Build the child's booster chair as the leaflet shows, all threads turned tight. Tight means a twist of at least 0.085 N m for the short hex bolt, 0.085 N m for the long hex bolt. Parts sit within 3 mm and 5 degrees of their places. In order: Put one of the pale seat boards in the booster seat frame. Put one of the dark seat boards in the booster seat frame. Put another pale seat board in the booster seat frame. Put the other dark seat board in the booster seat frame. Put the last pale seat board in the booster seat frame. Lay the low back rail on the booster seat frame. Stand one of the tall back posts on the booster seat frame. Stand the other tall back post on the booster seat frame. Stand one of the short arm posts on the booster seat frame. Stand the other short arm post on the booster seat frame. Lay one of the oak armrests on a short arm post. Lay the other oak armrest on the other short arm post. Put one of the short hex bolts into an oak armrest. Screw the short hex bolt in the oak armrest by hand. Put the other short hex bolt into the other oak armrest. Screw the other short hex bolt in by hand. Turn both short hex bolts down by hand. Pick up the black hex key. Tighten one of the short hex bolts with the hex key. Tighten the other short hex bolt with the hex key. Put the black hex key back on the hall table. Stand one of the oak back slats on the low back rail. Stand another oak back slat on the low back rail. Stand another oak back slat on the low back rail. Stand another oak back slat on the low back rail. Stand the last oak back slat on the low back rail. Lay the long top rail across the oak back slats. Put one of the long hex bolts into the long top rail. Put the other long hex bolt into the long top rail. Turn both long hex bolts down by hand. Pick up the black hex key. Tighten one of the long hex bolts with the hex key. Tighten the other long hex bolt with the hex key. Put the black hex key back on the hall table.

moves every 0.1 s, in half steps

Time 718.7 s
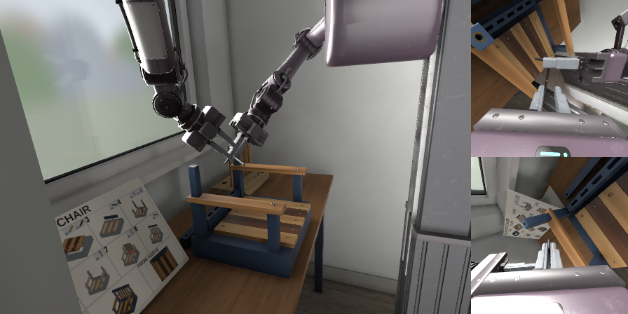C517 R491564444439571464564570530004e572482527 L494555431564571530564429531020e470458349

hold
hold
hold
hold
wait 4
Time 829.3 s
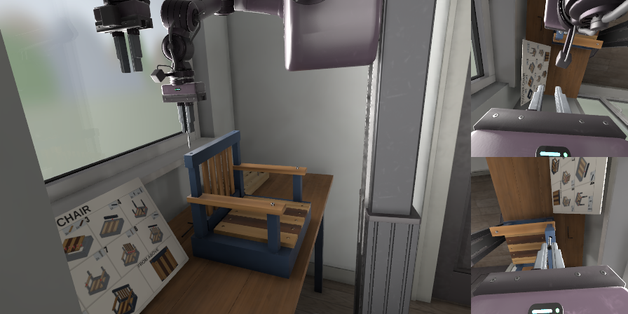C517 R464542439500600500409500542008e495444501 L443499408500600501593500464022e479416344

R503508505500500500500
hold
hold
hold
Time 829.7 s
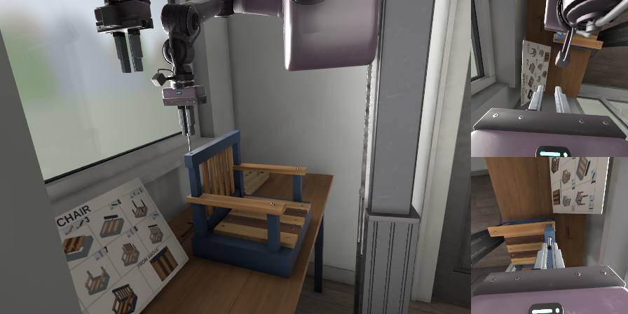C517 R464543440500600500409500542008e495445501 L443499409500600500593500464022e479416343

hold
R503500503
R503500505
R505500505
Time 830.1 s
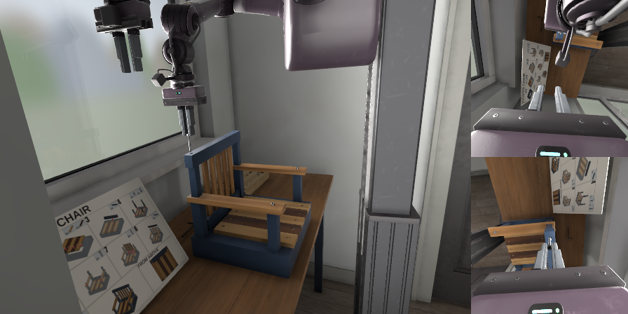C517 R464543440500600500409500542008e495445501 L443499409500600501593500464022e479416344

hold
hold
hold
hold
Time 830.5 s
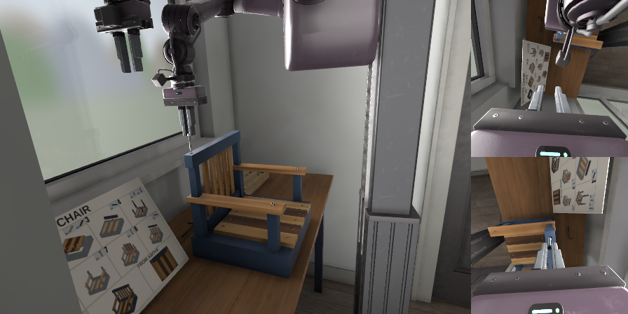C517 R465543440500600500409500542008e495445501 L443499409500600501593500464022e479416343

hold
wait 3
R503500503
R503504505
R503508505
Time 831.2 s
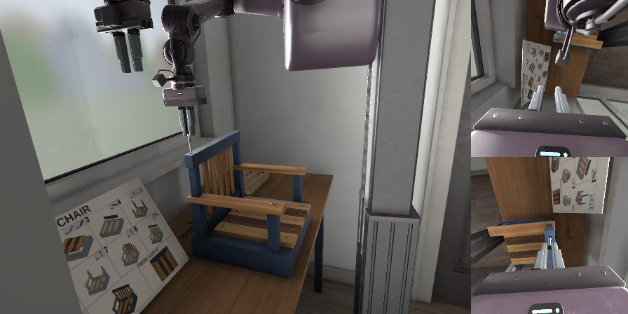C517 R465543440500600500409500542008e495445501 L443499409500600501593500464022e479416344

R503508503
R503508503
R502508501
R502510501
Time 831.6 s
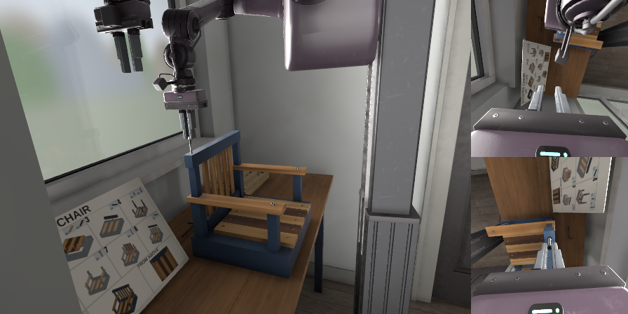C517 R464546441500600500409500542008e495446501 L443499409500600501593500464022e479416343

R504510501
R504510501
R502508501
R502508501
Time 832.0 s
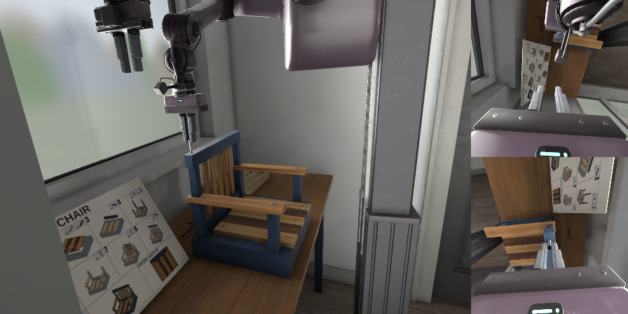C517 R465548441500600500409500542008e495448501 L443499409500600501593500464022e479416343

R502510501
R503510503
R502508501
R502508501
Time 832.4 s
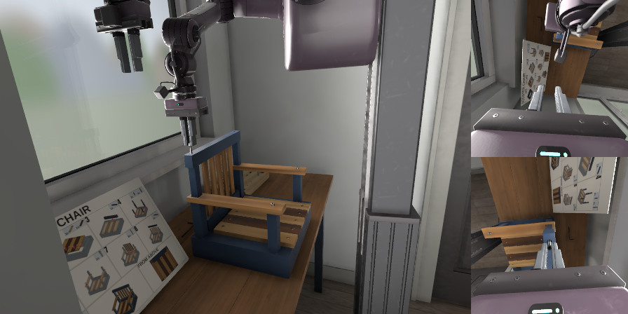C517 R465550441500600500409500542008e494449501 L443499409500600501593500464022e479416343

R504508501
R504510501
R504510501
R502508501
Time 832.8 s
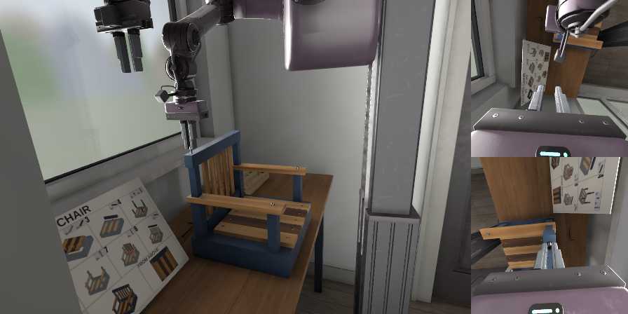C517 R465553441500600500409500542008e494451500 L443499409500600501593500464022e479416343

R502508501
R503510503
R503510503
R502506501
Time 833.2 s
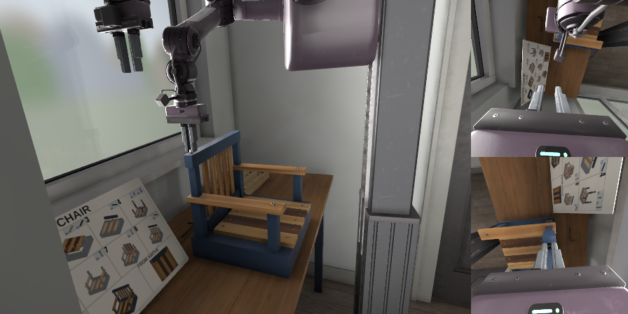C517 R465555441500600500409500542008e494452500 L443499409500600501593500464022e479416343

hold
R502502501
hold
hold
R502502501500520500500
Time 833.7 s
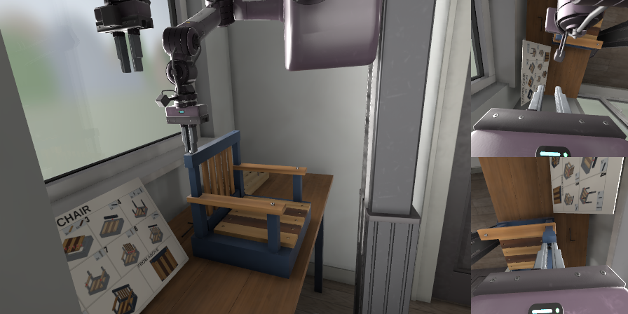C517 R465555441500600500410500544008e494452500 L443499409500600501593500464022e479416344

R502502501500544500500
R502502501500570500500
R502502501500588500500
R502502501500598502500e500518506
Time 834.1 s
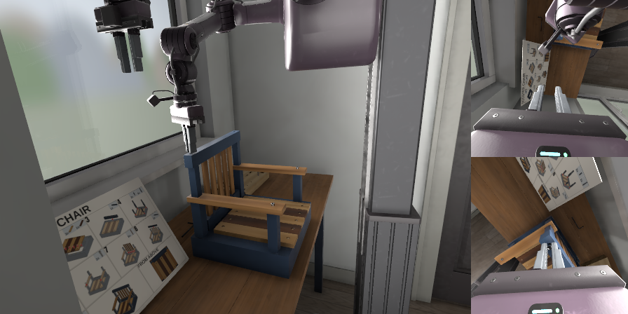C517 R465555441500600500440500580008e494457501 L443499409500600501593500464022e479416344

R502502501500600502500e500504498
R502502501500600500500e500504498
R502502501500598500500e500504498
R502502501500598500500e500502498
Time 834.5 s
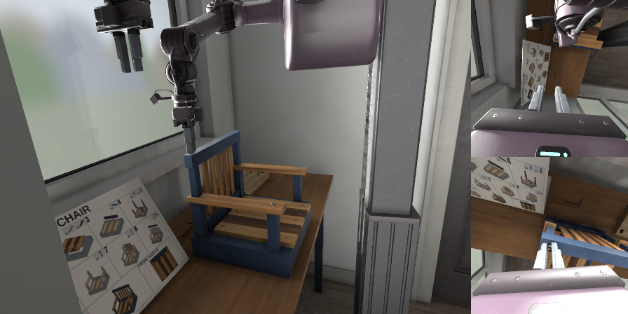C517 R465555441500600500519500598008e494457502 L443499409500600501593500464022e479416344

R503502503500600500500e500502500
R503502503500600500500e500502500
R502500501500598500500e500502498
R502500501500598500500e500508500
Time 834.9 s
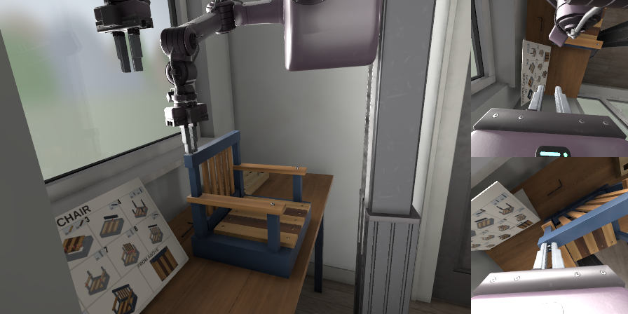C517 R465555441500600500581500558008e494457502 L443499409500600501593500464022e479416344

R502500501500600500500e500502498
R503500503500600500500e500502500
R503500503500598500500e499498496
R502500501500598500500
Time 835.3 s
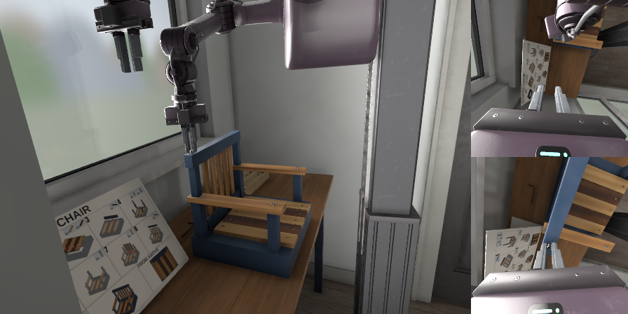C517 R465555441500600500599500487008e494457502 L443499409500600501593500464022e479416344

R502500501500598500500e500500498
R503500503500598500500e499500496
R505500503500594500500e500498494
R502500501500576500500
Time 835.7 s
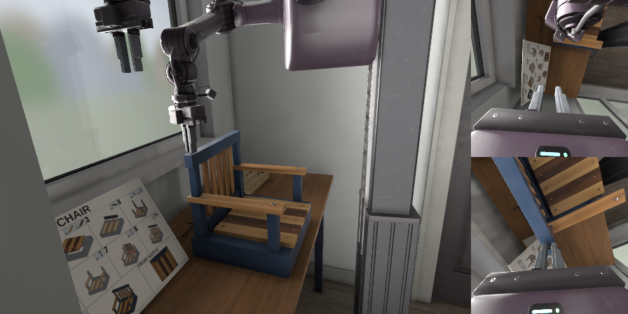C517 R465555441500600500566500425008e494457502 L443499409500600501593500464022e479416344

R502500501500554500500e500504498
R502500501500530500500
hold
hold
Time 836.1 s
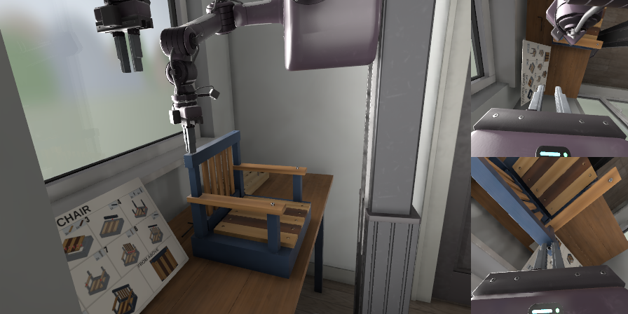C517 R465555441500600500550500413008e494458502 L443499409500600501593500464022e479416344

hold
R505500503500500500514
hold
R502500501500498500500
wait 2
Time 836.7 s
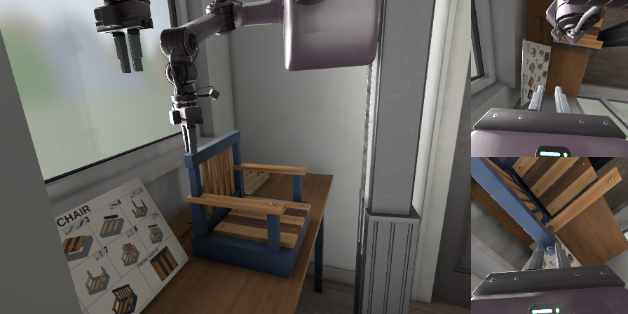C517 R464556441500600500550500414022e494458502 L443499409500600501593500464022e479416344

R504498501
R504486501
R502466501e501464496
R502448510500498500500e505448503
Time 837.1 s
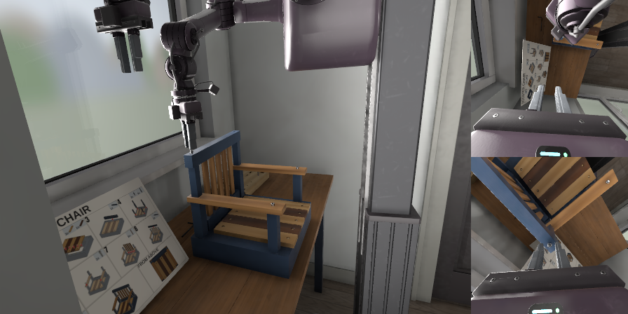C517 R464551441500600500551500414022e494454502 L443499409500600501593500464022e479416343

R503436522500494500500e513446517
R503450545500488500500e520442530
R504480571500482500500e524462545
R502510590500476500500e527486557
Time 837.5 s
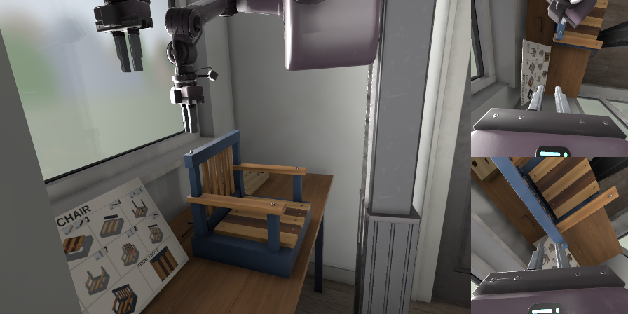C517 R465543452500600500560500420022e498443509 L443499408500600501593500464022e479416344

R502532598500474500500e528512563
R503540600500474500500
R505544600500472500500
R502544598500472500500
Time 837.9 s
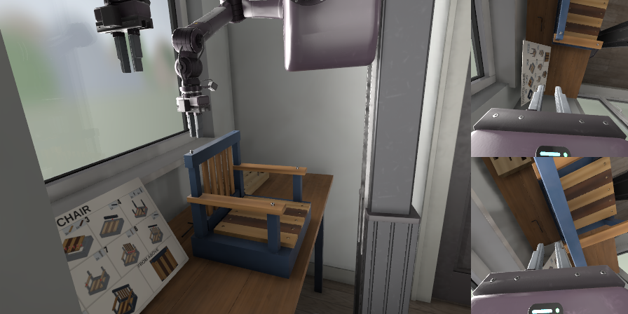C517 R465553475500600500575500434022e506446523 L443499409500600500593500464022e479416343

R502542597500474500500
R502542597500474502500
R502542598500472502500e530522538
R502542598500472500500e530530536
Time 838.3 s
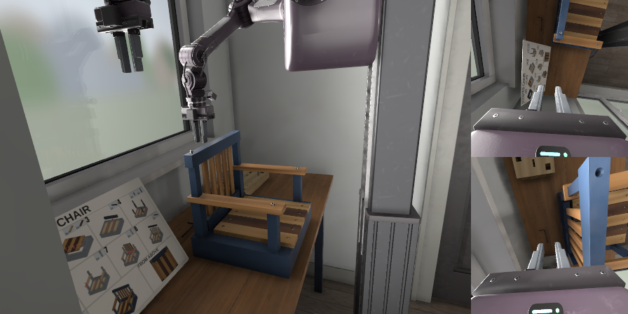C517 R465561494500600500586500449022e513449533 L443499409500600501593500464022e479416343

R504542598500472500500e532542535
R510544596502472500500e534542535
R518544595502472501500e538542534
R526544593500472502500e539536531
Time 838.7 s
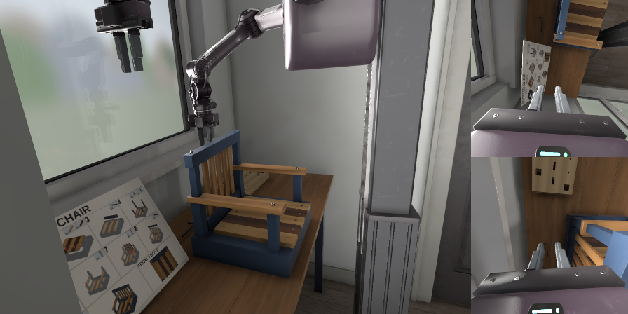C517 R467571515500600500595500468022e522458541 L443499409500600500593500464022e479416343

R535544590500472500500e540532527 Le496504507
R543544586500470500500e543530524
R552544582500470502500e543530524
R559544576500472502500e545526522
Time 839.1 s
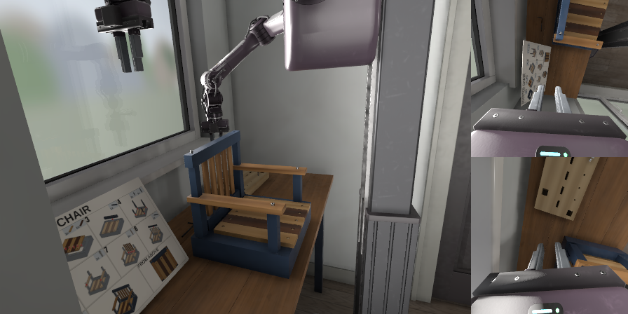C517 R478583537500600500600500493022e533464547 L443499409500600500593500464022e479416343

R564542572500474500500e548524519
R566542572500472500500e545524515
R566542572500472502500e545528513
R567542570500472500500
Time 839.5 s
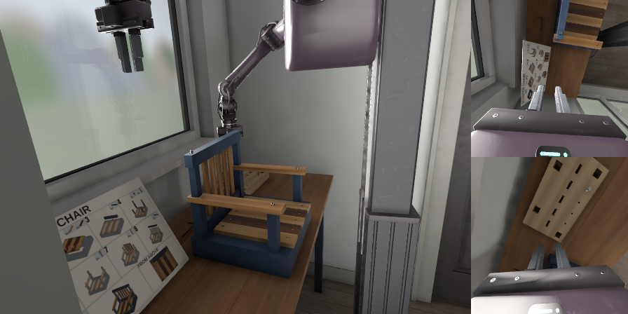C517 R492593554500600499599500514022e545470551 L443499409500600500593500464022e479416343

R567542570502472500500
R565540570502474501500e526520504
R567540570500474500500e523524500
R567540570500472500500
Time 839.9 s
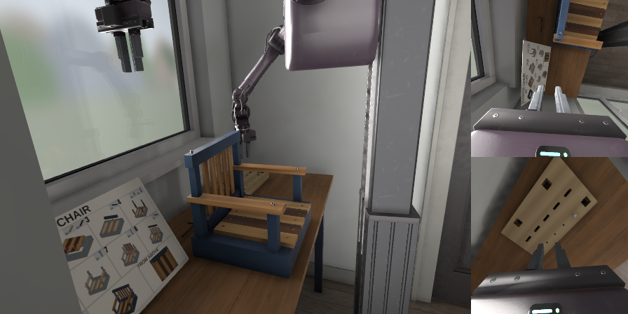C517 R507603570501600500594500534022e551474552 L443499409500600500593500464022e479416343

R565542568500472502500
R562546567500474502500
R558550559500478500500
R542550543502484500500
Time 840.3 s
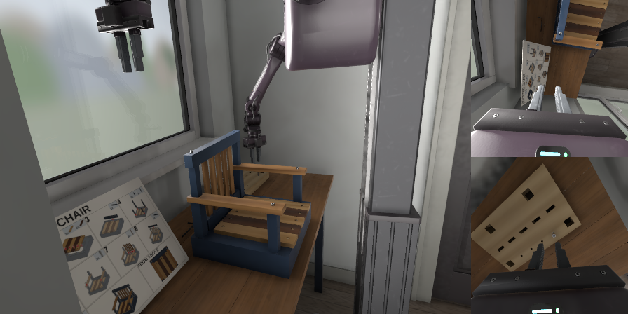C517 R521614584501600499586500551022e551481551 L443499409500600500593500464022e479416343

R519546520502492500500
R505532503
R501514498
hold
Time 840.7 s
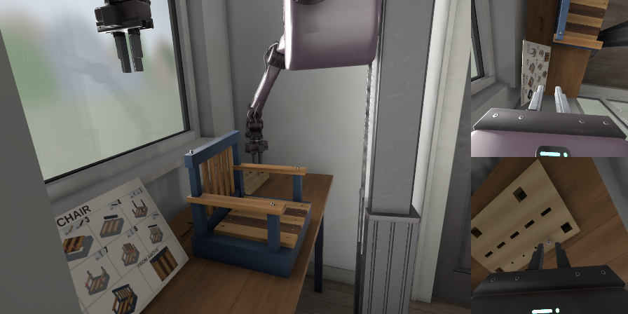C517 R522620586501600500585500553022e548489547 L443499409500600500593500464022e479416343

R503496497
hold
hold
hold
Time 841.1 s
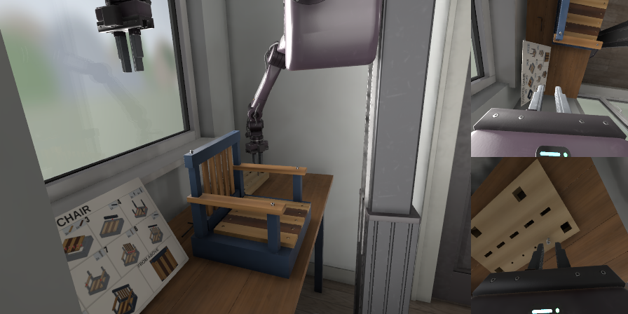C517 R522620586500600500585500552022e548488547 L443499409500600500593500464022e479416343

R499496496
R499496494
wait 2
R501496498
hold
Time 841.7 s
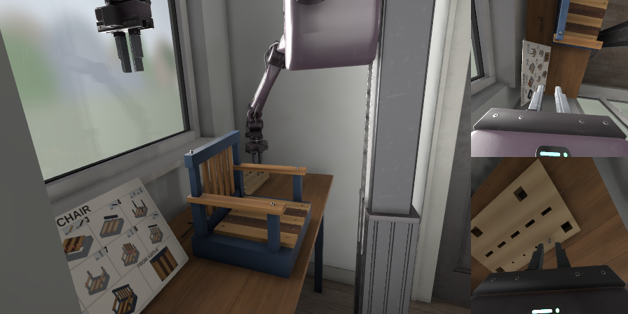C517 R521620585501600500585500552022e548488547 L443499409500600500593500464022e479416343

hold
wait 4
R501514496500498502500
R503530495
R502534493
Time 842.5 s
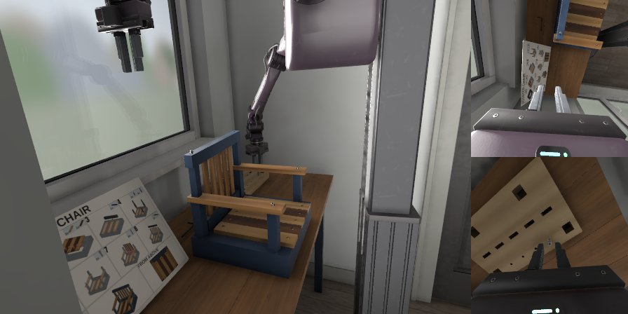C517 R522623585500600500585500553022e547492545 L443499409500600500593500464022e479416343

R501528496
R501514496
R501502498
hold
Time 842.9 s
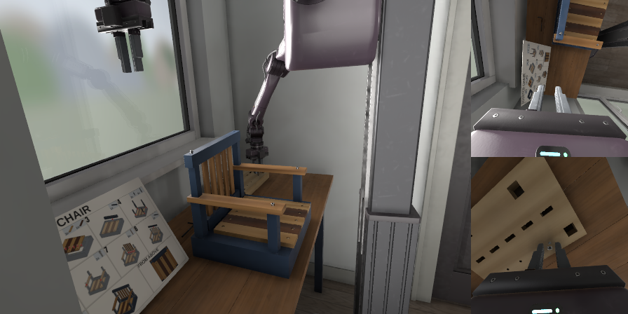C517 R521628585500600500585500553022e546497542 L443499409500600500593500464022e479416343

hold
R501496498500500500478 L501498498500500500496
hold
hold
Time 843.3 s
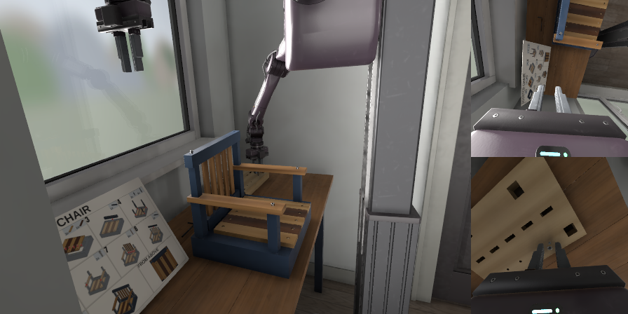C517 R521628585500600500585500553022e546497542 L443499409500600500593500464022e479416344

L503500495
hold
hold
R503494497 L503500497
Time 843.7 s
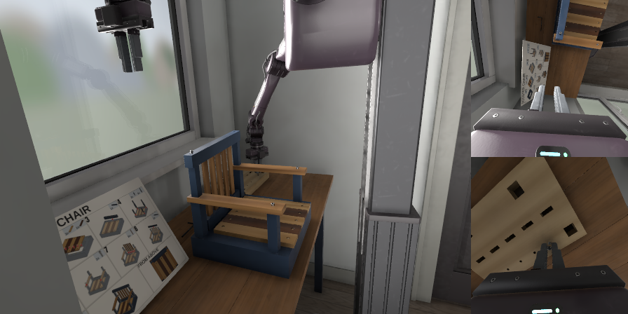C517 R521627585500600500585500553009e546497542 L443499409500600500593500464018e479416343

R501480498 L505506503500492500500
R502466500 L508512508500484500500
R502458500 L514518515500476500500
R503454497 L518522520500470500500
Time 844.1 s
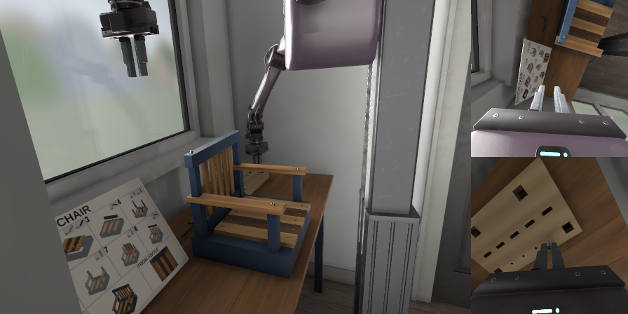C517 R521620585500600500585500553009e548490547 L445502412500600500597500477018e477417345

R503446495 L520526522500466502500
R501436498e533452525 L519528520502464501500
R501418498e545444524 L519526520502466500500
R501402496e551440522 L519526520500466500500
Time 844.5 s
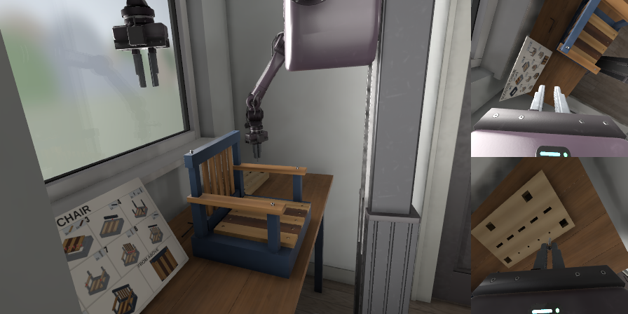C517 R522605585500600500585500553009e557478553 L449508418500600500600500504018e474421348

R500396492e555440515 L518526522500464500500
R498398486500496500500 L520528522500464500500
R494400477500490500500 L518526520500466500500
R491404463498486499500 L518526522502466500500
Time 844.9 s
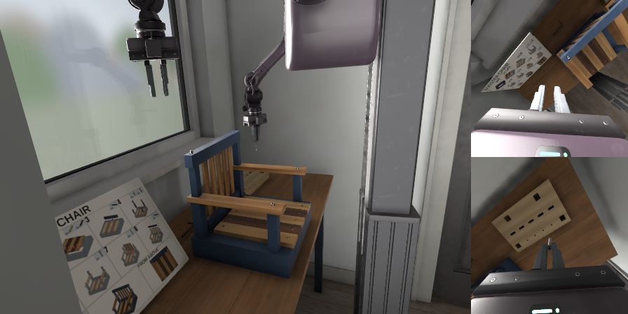C517 R520582581499600501582500557009e571466555 L453515423500600500595500531018e470424353

R485410448498480499500 L518526522502464501500
R481420435500474498500 L519528520500464500500
R479432425500470500500 L519526520500466500500e488510532
R475440418500466500500 L518526522500466500500
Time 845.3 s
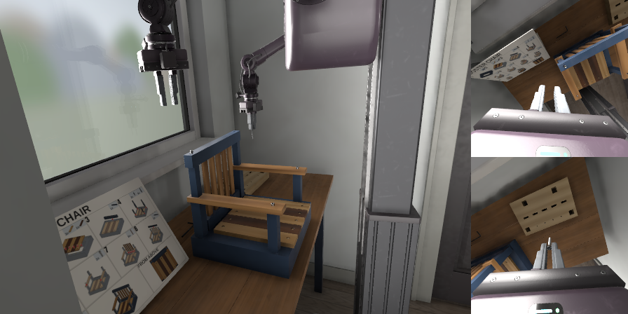C517 R516567569499600500571500571009e580462554 L456520428500600500585500552018e467427358

R474448414500466498500 L518526522500464500500
R473454412500464498500 L518528522500464500500
R471454412500464500500 L518530520500466502500
R473454412498464500500 L518532522502466501500
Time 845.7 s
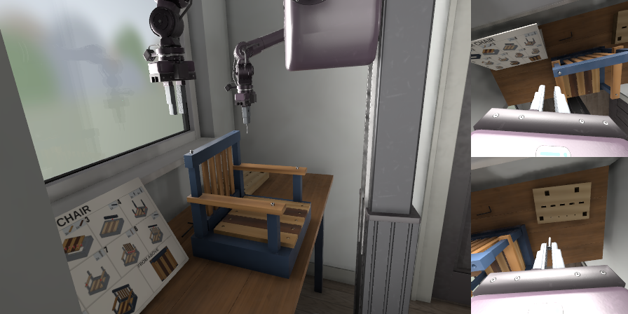C517 R510557550500600501549500587009e579461554 L460527433500600499568501573018e464431364

R475454411498466500500 L520540522502464500500
R473454412500466500500e452486508 L519550520500466500500
R473456412500464500500e443484504 L517564518500470500500
R473456412500464500500e438484499 L512574515500474500500
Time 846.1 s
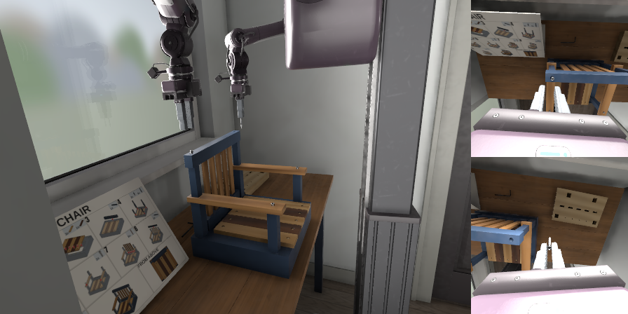C517 R503546529499600500520500598009e571459555 L464540439500600499545500589018e461438371

R473456412500464498500e430476499 L508566508500484500500
R474456414500466498500e424460495 L504544501
R478470421500470500500e430456491 L503522497502498501500
R483490434500474500500e434462486
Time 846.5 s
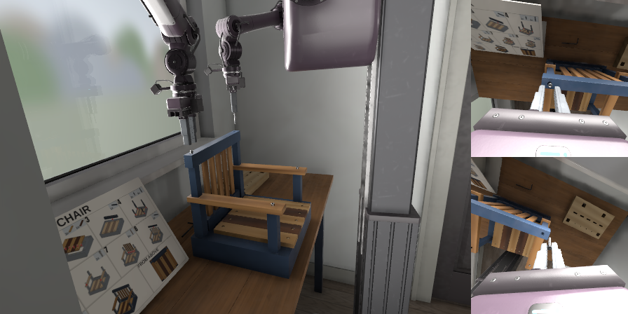C517 R497538513500600500497500600009e555452554 L465549440500600500540500592018e459445375

R492514461498486500500e458476490
R499530488498496500500e478492493 L504498499
R502522500e489500497
R502508501e493502498
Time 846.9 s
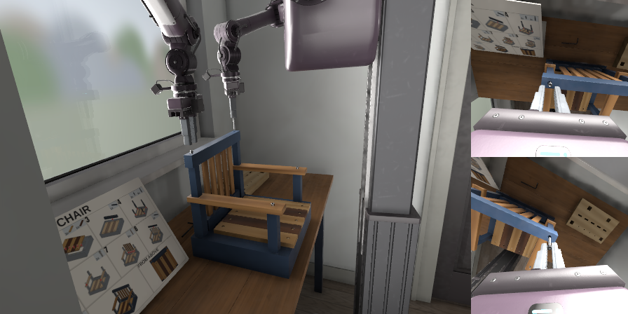C517 R496543509500600500491500600009e549449553 L465549440500600500540500592018e459445375

Re496504499
hold
hold
hold
